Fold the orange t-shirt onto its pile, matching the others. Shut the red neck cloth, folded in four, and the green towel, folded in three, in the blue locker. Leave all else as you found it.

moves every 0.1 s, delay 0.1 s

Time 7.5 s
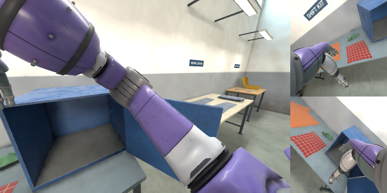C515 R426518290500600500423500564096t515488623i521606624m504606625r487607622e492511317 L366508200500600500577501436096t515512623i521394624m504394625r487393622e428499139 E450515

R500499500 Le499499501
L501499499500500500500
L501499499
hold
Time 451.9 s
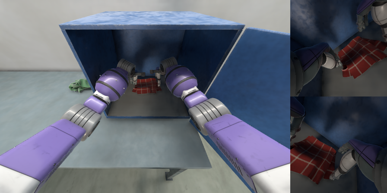C544 R524600395499599515493485599088t515495625i521598626m504598625r487599622e552564294 L484602387500599510496510401000t513443619i519454624m503449626r488449622e450569291 E500545

Lt506484491i499513493m502509495
Lt505490495i499509496m503506497
Lt506487493i499510495m503507496
Lt505485491i498511494m502508495
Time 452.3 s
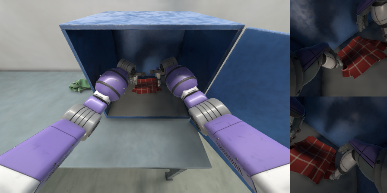C544 R524600395499599515493485599088t515495625i521598626m504598625r487599622e552564294 L484602387500599510496510401000t514443619i523455624m503450625r488449622e450569291 E500545

Lt504485492i497512494
Lt506482489i499515492m502510495
Lt506481488i499515492m502510495
Lt506482489
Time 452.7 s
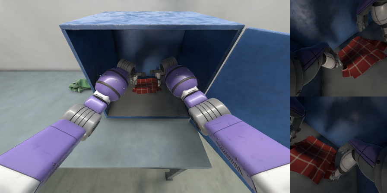C544 R524600395499599515493485599088t515495625i521598626m504598625r487599622e552564294 L484602387500599510496510401000t513443619i520454623m504450625r488449622e450569291 E500545

Lt506479486i498516491m501511493
Lt506483490i498513493m502509495
hold
Lt506480487i498515492m502510494
Lt505482489i497513493m502509495
Lt505480487i497515492m501510494
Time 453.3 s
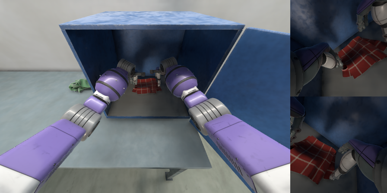C544 R524600395499599515493485599088t515495625i521598626m504598625r487599622e552564294 L484602387500599510496510401000t514442619i522455623m504450625r488449622e450569291 E500545

Lt505475482i497518490m499512493
L500501500499501500500t505478485i497515491m500511494r500499500
L500504501498503500500t502496496i498504497m499500497r499493500
L500508502497505500500t500521504i500485502m499489500r500488500
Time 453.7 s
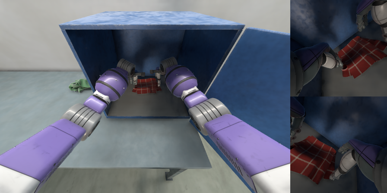C544 R524600395499599515493485599088t515495625i521598626m504598625r487599622e552564294 L484602387500600509494509401000t516442619i521456622m506451624r488449622e450568291 E500545

L500512503495506500500t500528506i501479504m499486501r500484500
L500513503494507500500t501532507i501481503m500488501
L500511501495506500500i502478506m500487503
L500507501497504500500m500486503
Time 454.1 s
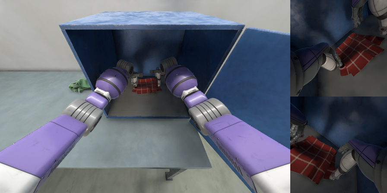C544 R524600395499599515493485599088t515495625i521598626m504598625r487599622e552564294 L484607388500600502485502401000t514443615i521456618m504446621r487433622e452565293 E500545

Li502477507m500486504
hold
hold
hold
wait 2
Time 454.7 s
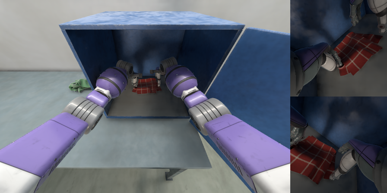C544 R524600395499599515493485599088t515495625i521598626m504598625r487599622e552564294 L484608388500600500483500402000t514444614i521455618m504444621r487432622e453563294 E500545

hold
L500503500
L499506500
L499509501
L499511501
L500510501
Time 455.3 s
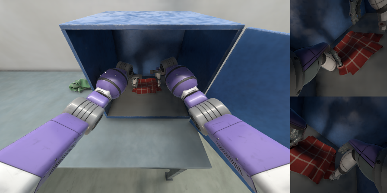C544 R524600395499599515493485599088t515495625i521598626m504598625r487599622e552564294 L484611388500600500483500402000t514444614i521455618m504443622r487432622e454564294 E500545

L500507500
L500503500501499500500
hold
Li502472509
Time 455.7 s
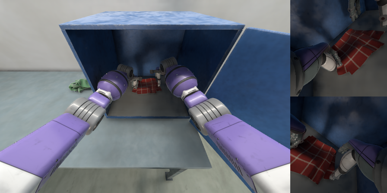C544 R524600395499599515493485599088t515495625i521598626m504598625r487599622e552564294 L484614388500600500483500401000t514444615i521455618m504443622r487432622e454564293 E500545

Li502476508
hold
Li499490502
hold
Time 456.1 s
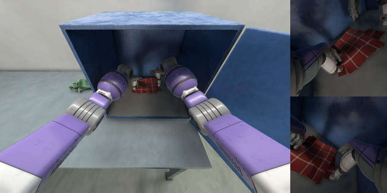C544 R524600395499599515493485599088t515495625i521598626m504598625r487599622e552564294 L484614388500600501484501401022t515470624i523433626m504433625r487432622e454564293 E500545

hold
L500502500
L500503500
L500503500
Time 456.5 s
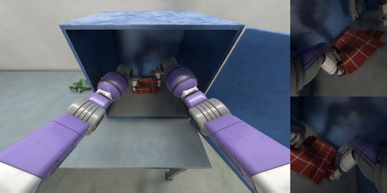C544 R524600395499599515493485599088t515495625i521598626m504598625r487599622e552564294 L484614388500600501484501401027t515474624i521432626m504432625r487432622e454564293 E500545

L500504500
hold
hold
hold
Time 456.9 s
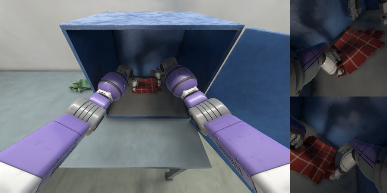C544 R524600395499599515493485599088t515495625i521598626m504598625r487599622e552564294 L484614388500600501484501401027t515475624i521432626m504432625r487432622e455564294 E500545

hold
L500505500
Lt500499501
L500504499
Li500499500
hold
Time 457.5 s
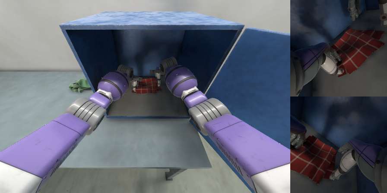C544 R524600395499599515493485599088t515495625i521598626m504598625r487599622e552564294 L484614388500600501484501401027t515474625i521432626m504432625r487432622e455564294 E500545

hold
Lt500493500i500506500m500505500r500505500
hold
Lt500493499i500506500m500505500r500505500
L499504500t501493500i500506500m500505500r500505500
Lt501494500i500506500m500505500r500505500
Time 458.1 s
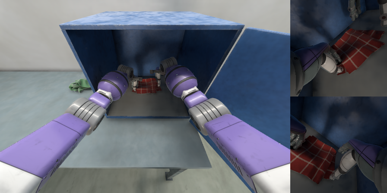C544 R524600395499599515493485599088t515495625i521598626m504598625r487599622e552564294 L484614388500600501484501401016t514468625i521437626m504437625r487436622e455564294 E500545

Li500506500m500505500r500505500
Lt500494500i500507500m500505500r500506500
Lt500494500i500507500m500505500r500505500
L500505500t500494500i500507499m500505500r500506500
